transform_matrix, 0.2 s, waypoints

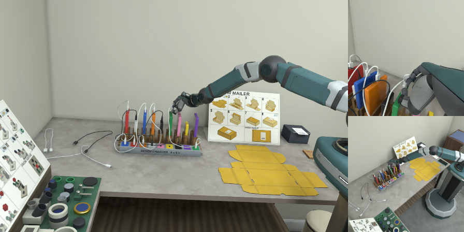R 576 -643 185, 58 -11 -81, 7 -98 18, 2, tips 18 35 106, 18 59 108, 6 45 63. Base. Camera 695 742 707, -9 -93 -37, -99 6 10
matrix: 0.815 0.066 0.576 0.576 0.158 -0.981 -0.111 -0.643 0.558 0.181 -0.810 0.185; gripper: 0.002; thumb: 0.018 0.035 0.106; index: 0.018 0.059 0.108; middle: 0.006 0.045 0.063
base: 0.000 0.000 0.000

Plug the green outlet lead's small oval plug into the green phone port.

matrix: 0.807 0.064 0.587 0.576 0.166 -0.979 -0.122 -0.643 0.567 0.196 -0.800 0.180; gripper: 0.000; thumb: 0.019 0.047 0.100; index: 0.020 0.048 0.102
